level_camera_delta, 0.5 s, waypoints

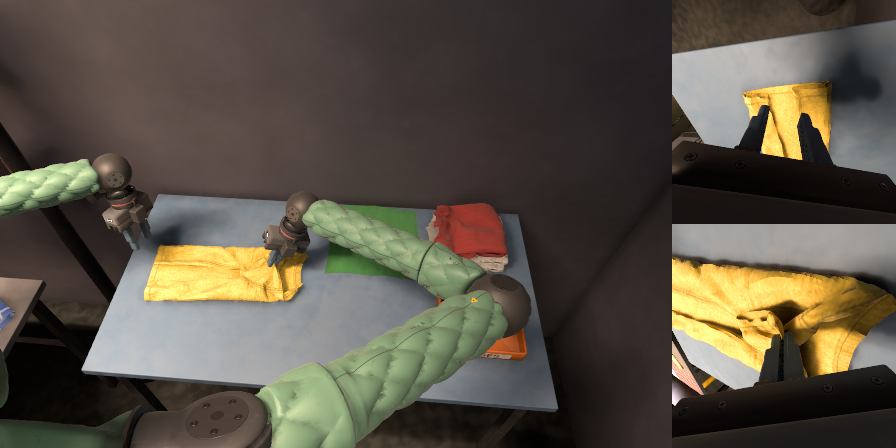R -181 1051 730, -45 88 -13, 86 47 22, 3. L -520 982 753, 7 97 -21, 43 16 89, 36. Base. Camera 1097, -1 77 63, 100 1 0

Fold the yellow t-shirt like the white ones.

R499503499500501505502 L500500500 B500500500
